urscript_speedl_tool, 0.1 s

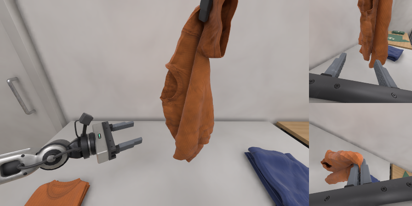R 123 -68 339, 17 67 72, 73 -58 37, 3. L -70 267 304, 86 10 50, 47 19 -86, 67. Base. Head 0 27. Camera 1370, 0 45 89, 100 0 0

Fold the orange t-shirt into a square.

speedl(in_tool([0.000, 0.000, 0.000, 0.00, 0.00, 0.00]), a=5) # right
rq_move(241) # right
speedl(in_tool([-0.006, 0.022, 0.023, 0.05, 0.17, -0.43]), a=5) # left
rq_move(100) # left
set_base([0.000, 0.000, 0.00])
set_head([0.00, 0.00])
